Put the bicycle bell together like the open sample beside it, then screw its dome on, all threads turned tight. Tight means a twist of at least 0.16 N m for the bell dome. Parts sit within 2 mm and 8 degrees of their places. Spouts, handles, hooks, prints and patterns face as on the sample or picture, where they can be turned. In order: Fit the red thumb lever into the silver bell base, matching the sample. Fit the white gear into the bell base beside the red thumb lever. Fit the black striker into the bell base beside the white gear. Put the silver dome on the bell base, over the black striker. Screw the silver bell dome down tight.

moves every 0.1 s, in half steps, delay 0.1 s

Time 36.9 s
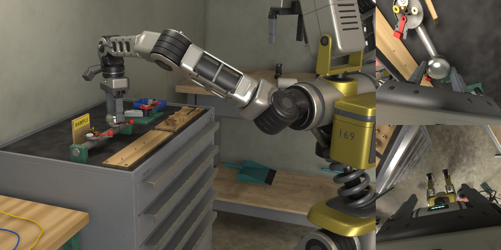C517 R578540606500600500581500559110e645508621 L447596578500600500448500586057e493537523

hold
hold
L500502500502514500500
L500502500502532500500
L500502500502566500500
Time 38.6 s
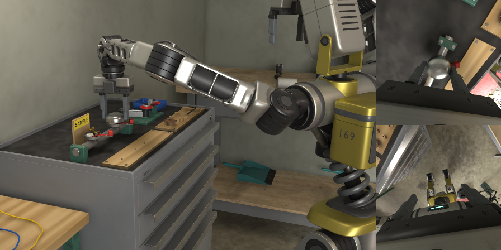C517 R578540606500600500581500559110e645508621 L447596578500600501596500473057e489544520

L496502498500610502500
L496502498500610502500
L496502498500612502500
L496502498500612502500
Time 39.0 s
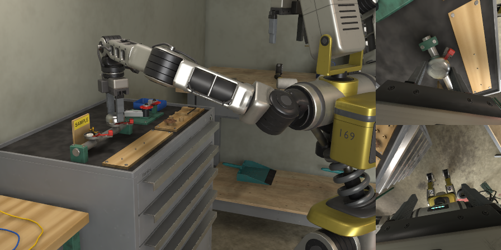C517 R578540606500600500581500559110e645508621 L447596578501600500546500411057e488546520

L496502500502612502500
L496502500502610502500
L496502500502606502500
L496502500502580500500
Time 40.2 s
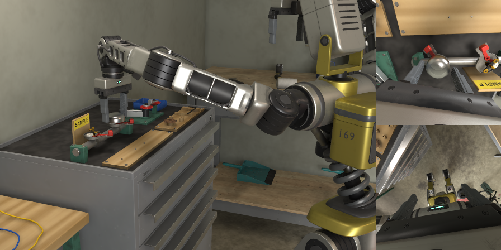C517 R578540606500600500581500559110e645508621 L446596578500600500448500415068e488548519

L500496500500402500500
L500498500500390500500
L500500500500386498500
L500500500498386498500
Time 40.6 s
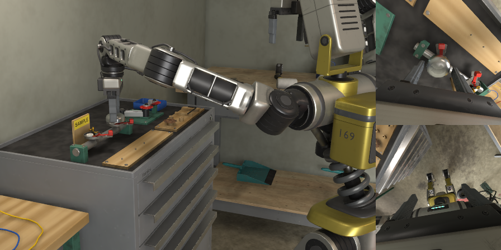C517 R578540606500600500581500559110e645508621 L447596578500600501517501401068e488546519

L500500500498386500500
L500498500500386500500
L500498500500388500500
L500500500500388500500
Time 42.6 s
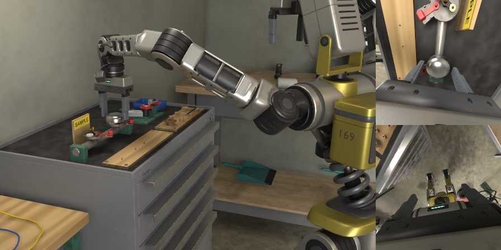C517 R578540606500600500581500559110e645508621 L446596578500600500407500536068e494536523

L500504500500438500460
L500504500500466500460
L498500500500488500460
L498500500500498500490
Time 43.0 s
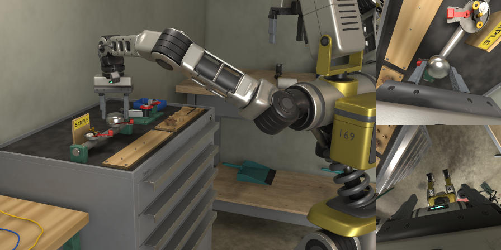C517 R578540606500600500581500559110e645508621 L447596578500600500400500498056e493536523

L498500500500500500490
L498500500500500500490
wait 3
L498500500500522500500
L498500500500548500500
L498500500500578500500
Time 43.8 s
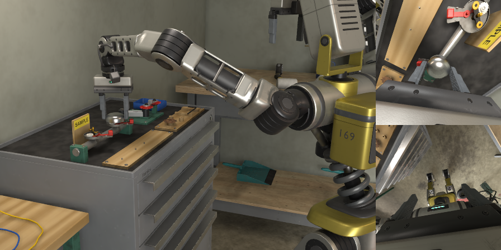C517 R578540606500600500581500559110e645508621 L447596578500600500400500503056e493536523

L498500500500600500500
L498500500500612500500
L500500500502614500500
L500500500502614500500
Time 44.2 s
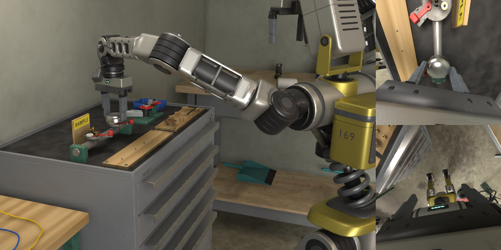C517 R578540606500600500581500559110e645508621 L447596578501600500424501565056e492539522

L500500500502614502500
L500500500502614502500
L500500500502612500500
L500500498502612498500
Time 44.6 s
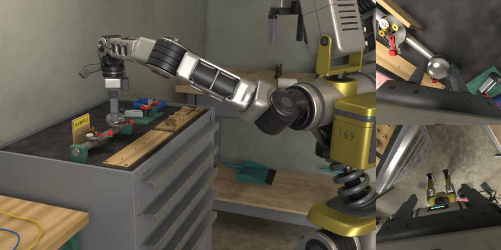C517 R578540606500600500581500559110e645508621 L447596578500600500497500600056e490541521

L500500498502614500500
L500500498502614500500
L500500498500614500500
L500500498500614498500
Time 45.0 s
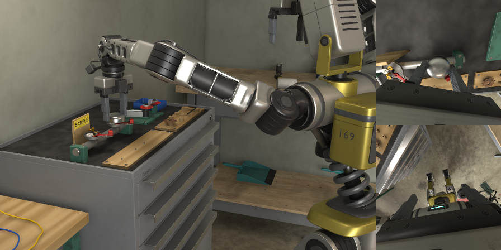C517 R578540606500600500581500559110e645508621 L447596578499600500572500570056e489544520

L500500496500614500500
L498500496500612500500
L498500496498612500500
L498500496500614500500
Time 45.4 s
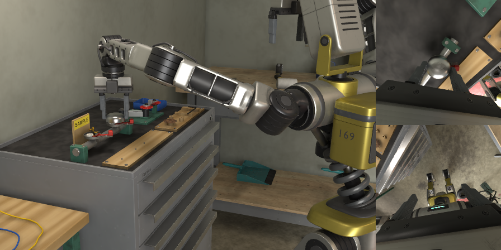C517 R578540606500600500581500559110e645508621 L447596578500600501600500494056e489545519

L498500496500614500500
L498500496500614502500
L496500498500612502500
L496500498500612502500e500498500
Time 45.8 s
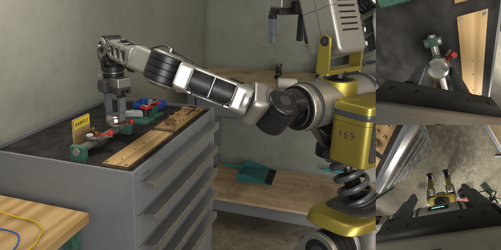C517 R578540606500600500581500559110e645508621 L447596578501600500562500422056e488547519

L496500498500614502500
L496500498502614502500
L496500498502610502500
L496500498502588500500
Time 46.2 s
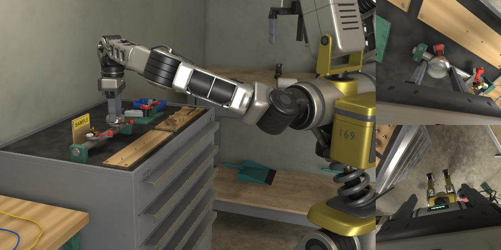C517 R578540606500600500581500559110e645507621 L447596578501600500484500401056e488547519

L496500500502562500512
L496500500500532500500
L498500500502512500500
hold
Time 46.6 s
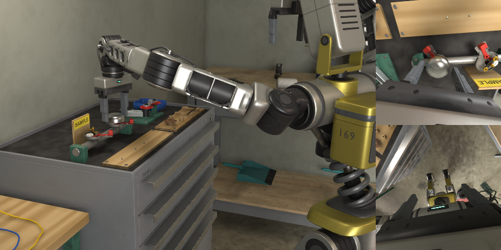C517 R578540606500600500581500559110e645507621 L446596578500600500440500420068e488548519

L500498500500496500500
L500498500500478500500
L500498500500454500500
L500498500500424500500
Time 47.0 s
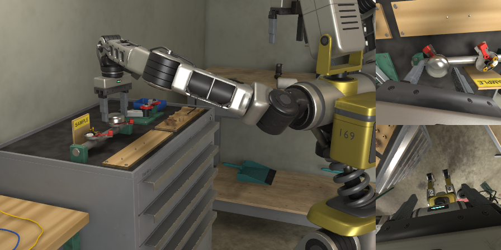C517 R578540606500600500581500559110e645507621 L446596578500600500444500417068e488548519

L500498500500400500500
L500498500500390500500
L500498500498386500500
L500500500498386498500
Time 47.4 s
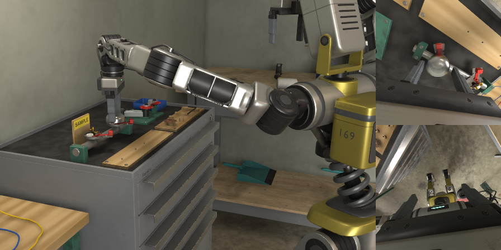C517 R578540606500600500581500559110e645507621 L446595578500600501507501400068e488546519

L500502500500386498500
L500500500500388500500
L502498500500388500500
L500500500498386500500
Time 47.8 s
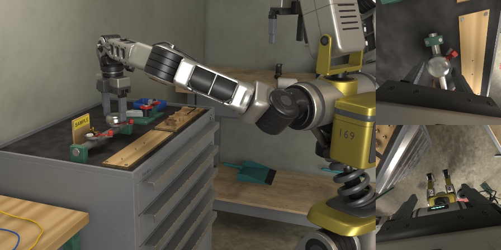C517 R578540606500600500581500559110e645507621 L446595578500600500579500438068e489544520

L500500500498386500500
L500500502500386500500
L500500500500386500500
L500500500500386500500
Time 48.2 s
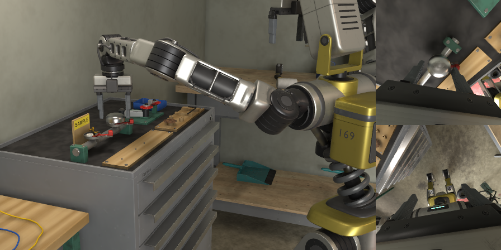C517 R578540606500600500581500559110e645507621 L446595578500600500598500517068e490542520

L500500500500388500500
L500500500500388498500
L500500500500386498500
L500500500500386500500
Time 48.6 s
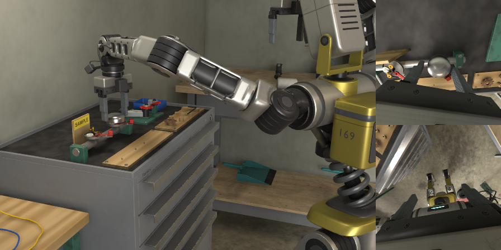C517 R578540606500600500581500559110e645507621 L447595578500600500554500584068e491540521

L500500500500388500500
L500500500500388500500
L500500500498386500500
L500500500500386500500
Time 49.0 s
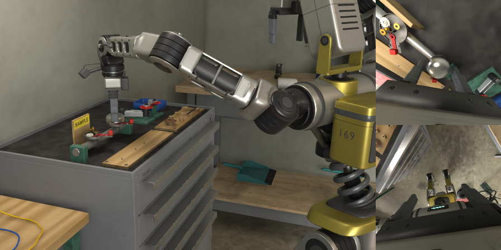C517 R578540606500600500581500559110e645507621 L446595578500600500474500596068e493537522

L500500500500386500500e502498502
L500500500500386498500
L500502500500390498500
L500502500500412500500e502496500
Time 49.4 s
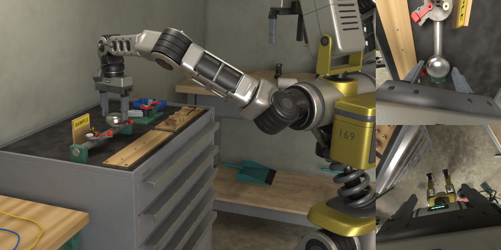C517 R578540606500600500581500559110e645508621 L447596578500600500411500545068e493536523

L500502500500438500460e495508493
L500502500500466500460
L498502500500488500460
L498502500500498500490
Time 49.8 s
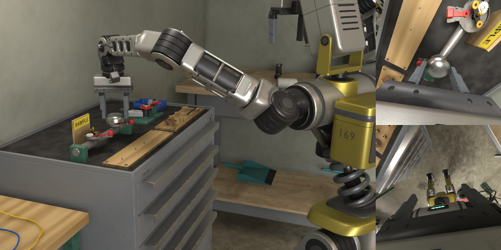C517 R578540606500600500581500559110e645508621 L447596578500600501400501497056e493536523

L498502500500500500490
L498502500500500500490
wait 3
L498502500500522502500
L498502500500550502500
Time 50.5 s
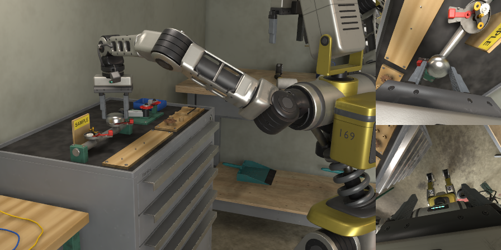C517 R578540606500600500581500559110e645508621 L447596578501600501400501496056e493536523

L498502500500580500500
L498502500500600500500
L498502500500610502500
L498502500500614502500
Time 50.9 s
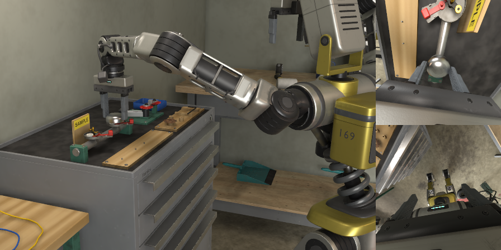C517 R578540606500600500581500559110e645508621 L447596578501600500412500547056e492538522

L498502500502614500500
L500502500502614500500
L500502500502614500500
L500502500502614500500
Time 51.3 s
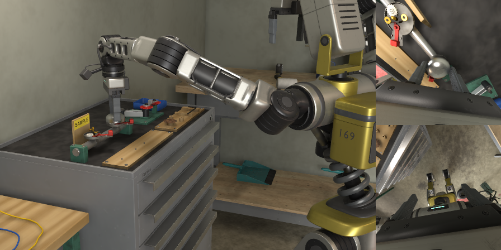C517 R578540606500600500581500559110e645508621 L447596578500600500476500597055e491541521

L500502498502612500500
L500502498500612500500
L500502498500614500500
L500502498500614500500
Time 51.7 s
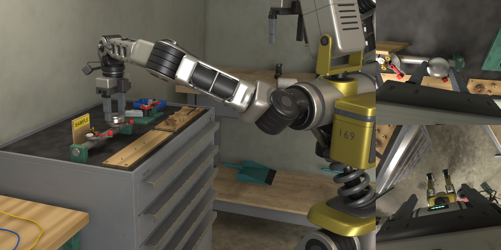C517 R578540606500600500581500559110e645508621 L447596578500600500555500583055e490543520

L498502498500614500500
L498502498500614500500
L498502498500612500500
L498502498500612500500
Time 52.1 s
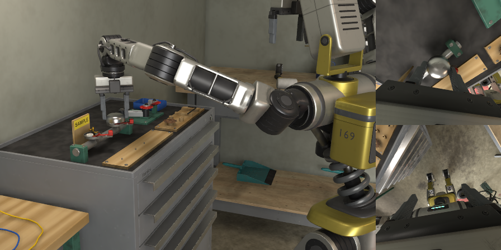C517 R578540606500600500581500559110e645508621 L447596578500600501599500514055e489545520

L498502498500614500500
L498502498500614502500
L498502498500614502500
L498502498500614502500
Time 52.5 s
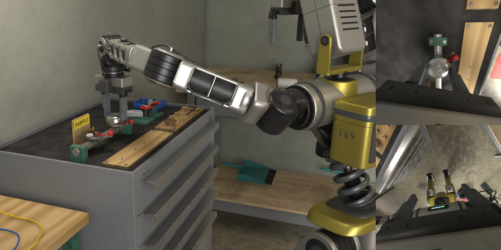C517 R578540606500600500581500559110e645508621 L447596578500600500577500437055e488546519

L498502498500614500500
L498502498502612500500
L496502498502612500500
L496502498502610500500
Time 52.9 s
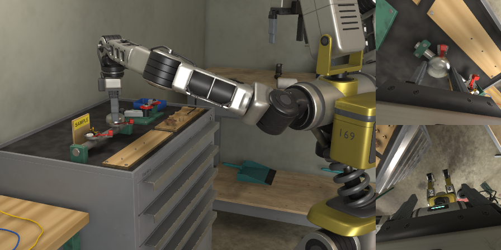C517 R578540606500600500581500559110e645508621 L447596578501600500505500400055e488548519

L498502498502590500500
L498502500502564500513
L498502500502534500500
hold
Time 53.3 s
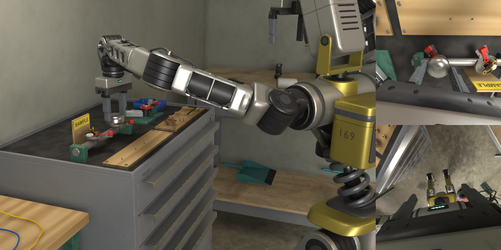C517 R578540606500600500581500559110e645508621 L447596578500600500443500418057e487549519

hold
L500498500500496500500
L500498500500478500500
L500498500500454500500
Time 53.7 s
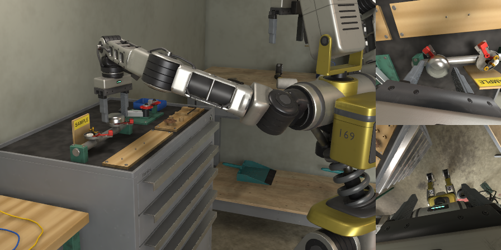C517 R578540606500600500581500559110e645508621 L446596578500600500440500420068e487549519

L500496502500424500500
L500498500500402500500
L500498500500390500500
L500500500498386500500
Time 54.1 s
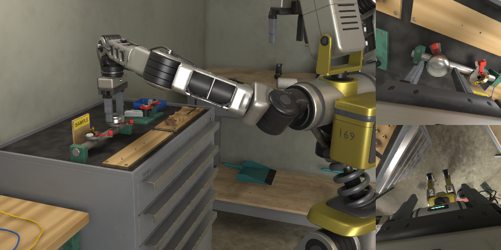C517 R578540606500600500581500559110e645508621 L446596578500600500486500401068e488547519

L500500500498386500500
L500500500500386500500
L500500500500388500500
L500500500500388500500
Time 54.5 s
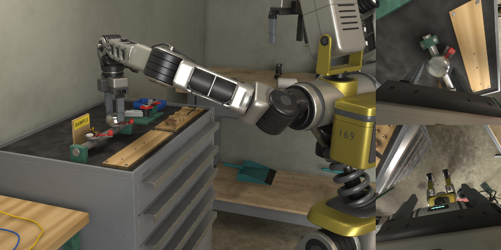C517 R578540606500600500581500559110e645508621 L446596578500600500564500423068e489546519

L500500500500386500500
L502500500500386498500
L500500500500386498500
L500500500500386500500
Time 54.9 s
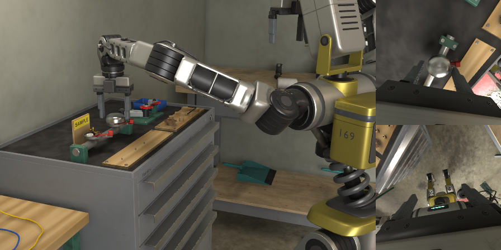C517 R578540606500600500581500559110e645508621 L447596578500600500600500496068e489544520

L500500500500388500500
L500500500500388500500
L500500500498386500500
L500500500500386498500
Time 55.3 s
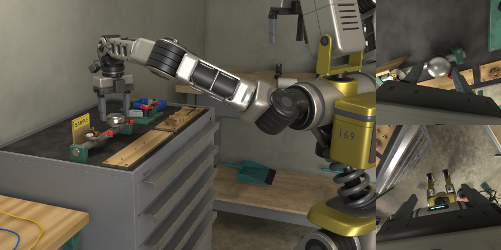C517 R578540606500600500581500559110e645508621 L446596578500600500570500571068e490541520

L500500500500386500500
L500500500500386500500
L500500502500388500500
L500500500500388500500
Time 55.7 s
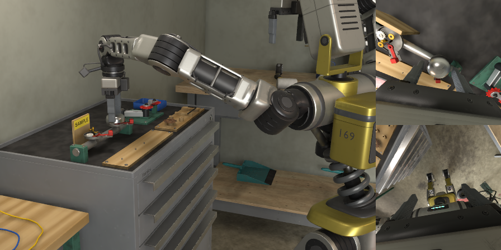C517 R578540606500600500581500559110e645508621 L447596578500600500494500600068e492539522

L500500500500386498500
L500500500500386498500
L500500500500386500500e502496502
L500502500498392500500
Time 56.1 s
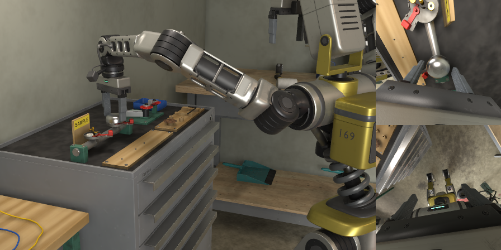C517 R578540606500600500581500559110e645508621 L446596578501600500422500563068e493536523

L500504498500412500500
L500504500500438500460
L500502500500466500460
L498500502500488500460
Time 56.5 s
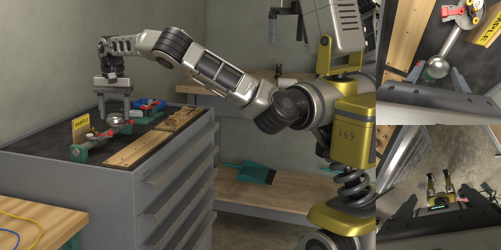C517 R578540606500600500581500559110e645508621 L447596578500600500400500503055e494535524

L498500502500498500490
L498500502500500500490
L498500502500500500490
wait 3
L498500502500522500504
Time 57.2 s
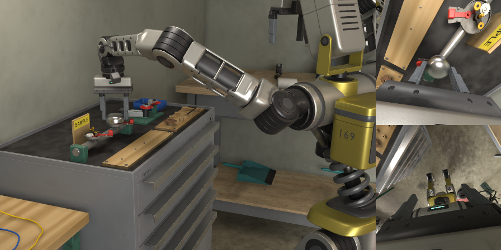C517 R578540606500600500581500559110e645508621 L447596578501600500400501497055e494535524

L498500502500548502500
L498500502500578502500
L498500502502602500500
L498500500502612500500
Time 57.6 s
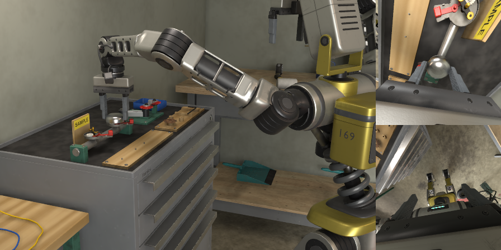C517 R578540606500600500581500559110e645508621 L447596578500600500404500528055e493536523

L500500500502614500500
L500500500502614500500
L500500500502614502500
L500500500502614502500
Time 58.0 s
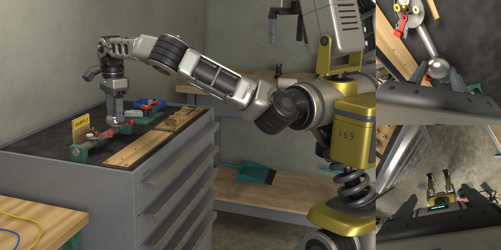C517 R578540606500600500581500559110e645508621 L446596578501600500456500590055e491539522

L500500500502614500500
L500500498502614500500
L500500498502614500500
L500500498500612500500
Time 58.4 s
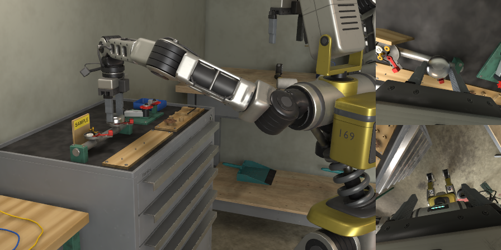C517 R578540606500600500581500559110e645508621 L446596578500600500537500593055e490542521

L500500498500612500500
L500500498500614500500
L500500496500614500500
L498500496500614500500
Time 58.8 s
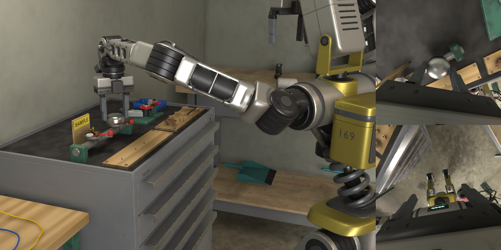C517 R578540606500600500581500559110e645508621 L447596578500600500594500535055e489544520

L498500496500614500500
L498500496500612500500
L498500496500612500500
L496500496500614500500
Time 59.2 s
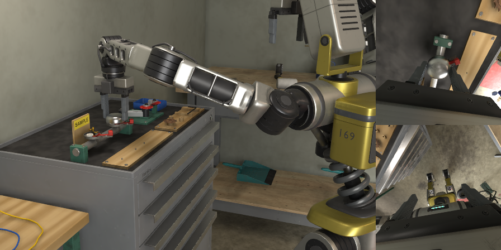C517 R578540606500600500581500559110e645508621 L447596578500600501589500454055e488546519

L496500496500614502500
L496500498500612502500
L496500498500612502500
L496500498502614502500e500496498
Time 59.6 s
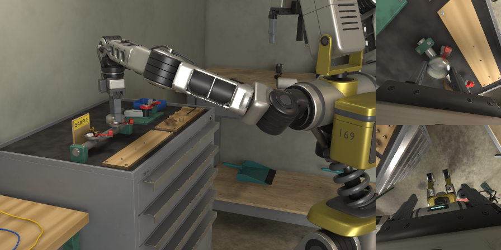C517 R578540606500600500581500559110e645508621 L447596578501600500526500403055e488547519

L496500498502610502500
L496500498502588502500
L496500500502560500512
L496500500500532500500
